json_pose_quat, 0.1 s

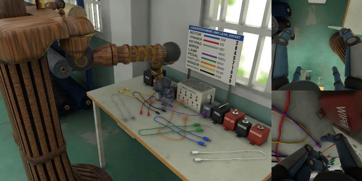R 730 -198 823, 11 -41 -90, -2 -91 41, 0, tips 0 32 126, 31 0 177, 0 -29 67, -30 0 176. L 400 650 1162, 0 0 -100, 67 -74 0, 195, tips 0 110 179, 110 0 179, 0 -110 179, -110 0 179. Base. Camera -351 -1149 1640, 57 69 -45, 77 -64 -2
{"right": {"position": [0.730, -0.198, 0.823], "rotation": [0.213, 0.976, -0.001, 0.054], "gripper": 0.000, "thumb": [0.000, 0.032, 0.126], "index": [0.031, 0.000, 0.177], "middle": [0.000, -0.029, 0.067], "ring": [-0.030, 0.000, 0.176]}, "left": {"position": [0.400, 0.650, 1.162], "rotation": [0.002, 0.933, 0.360, 0.000], "gripper": 0.195, "thumb": [0.000, 0.110, 0.179], "index": [0.110, 0.000, 0.179], "middle": [0.000, -0.110, 0.179], "ring": [-0.110, 0.000, 0.179]}, "base": [0.000, 0.000, 0.000]}

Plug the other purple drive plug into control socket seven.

{"right": {"thumb": [0.000, 0.033, 0.124], "index": [0.028, 0.000, 0.175], "middle": [0.001, -0.010, 0.036], "ring": [-0.028, 0.000, 0.175]}}
